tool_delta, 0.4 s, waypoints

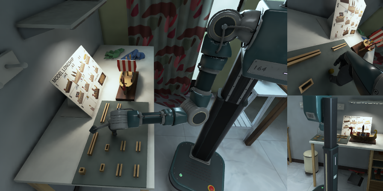R -152 657 459, 0 100 0, -45 0 89, 20, tips 15 22 124, 15 71 126, 7 44 74, -10 41 66, -21 39 59. Base. Camera 695, 1 67 75, 100 -1 0

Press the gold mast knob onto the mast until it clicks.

R500500512500500500489t500507500i500491500m500500499r500500500l500500500 B500500500
